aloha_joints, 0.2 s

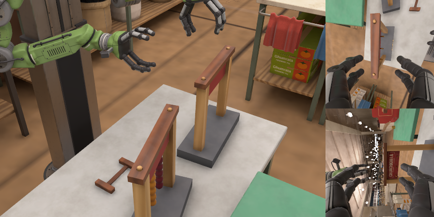R joints -45 -54 31 127 93 48 58, 427 -75 335, 99 10 1, 1 1 -100, 96, tips 18 -56 147, 18 56 147, -18 56 147, -18 -57 147. L joints -23 21 87 20 58 -152 90, 580 14 417, 26 -1 -97, -96 -12 -26, 77, tips 19 47 147, 18 -46 147, -18 -46 147, -18 47 146. Torso joints 719. Base. Camera 1057 -936 873, -45 67 -59, 83 55 -1
[-0.396, 0.375, 1.523, 0.352, 1.012, -2.661, 1.575, 0.61, 0.019, 0.047, 0.147, 0.018, -0.046, 0.147, -0.018, -0.046, 0.147, -0.018, 0.047, 0.146, -0.791, -0.943, 0.539, 2.210, 1.617, 0.835, 1.007, 0.76, 0.018, -0.056, 0.147, 0.018, 0.056, 0.147, -0.018, 0.056, 0.147, -0.018, -0.057, 0.147, 0.719, 0.000, 0.000, 0.000]

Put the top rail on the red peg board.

done
